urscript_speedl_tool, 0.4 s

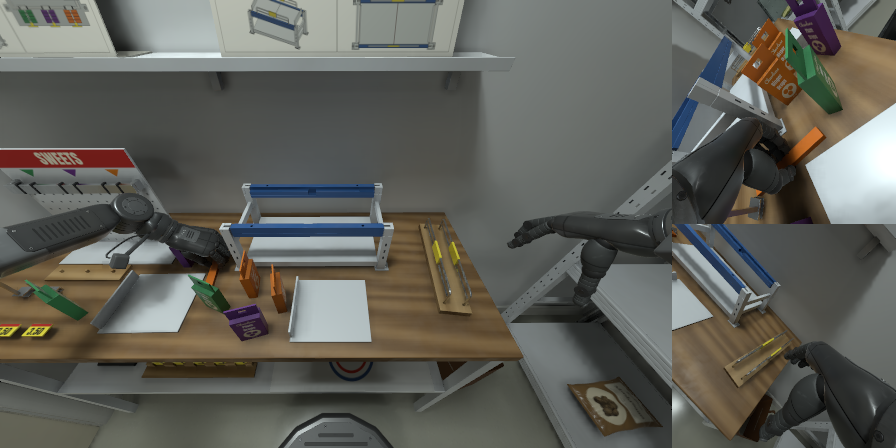R 348 308 223, 0 100 0, -26 0 97, 96, tips 15 -12 123, 21 106 124, 4 106 125, -13 107 122, -28 104 102. L -339 505 378, -1 99 14, -100 0 -3, 15, tips 16 -33 124, 21 -64 125, 4 -63 125, -12 -58 121, -28 -59 109. Base. Head 0 37. Camera 521, 0 68 73, 100 0 0

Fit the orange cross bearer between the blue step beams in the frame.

speedl(in_tool([0.001, 0.002, 0.000, 0.00, 0.00, 0.00]), a=5) # right
rq_move(0) # right
set_thumb([0.000, 0.000, 0.000]) # right
set_index([0.000, 0.000, 0.000]) # right
set_middle([0.000, 0.000, 0.000]) # right
set_ring([0.000, 0.000, 0.000]) # right
set_little([0.000, 0.000, 0.000]) # right
speedl(in_tool([-0.012, 0.002, -0.072, 0.00, 0.00, 0.00]), a=5) # left
rq_move(254) # left
set_thumb([0.000, 0.010, 0.004]) # left
set_index([0.000, -0.004, 0.001]) # left
set_middle([0.000, 0.003, 0.000]) # left
set_ring([0.000, 0.002, -0.001]) # left
set_little([0.000, 0.000, 0.000]) # left
set_base([0.000, 0.000, 0.000])
set_head([0.00, 0.00])
